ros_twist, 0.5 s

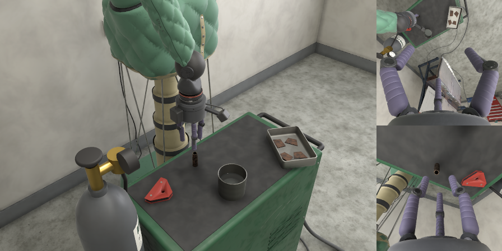R 440 -239 853, -2 0 -100, 86 -51 -1, 47. L 565 -89 1343, 0 0 -100, 0 100 0, 102. Camera 1037 -742 1510, -61 50 -61, 66 75 -4

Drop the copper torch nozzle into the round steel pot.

right_twist: {linear: {x: -0.002, y: 0.004, z: -0.014}, angular: {x: 0.01, y: -0.01, z: 0.02}}
right_gripper: {position: 0.047}
left_twist: {linear: {x: 0.000, y: 0.000, z: 0.000}, angular: {x: 0.00, y: 0.00, z: 0.00}}
left_gripper: {position: 0.102}
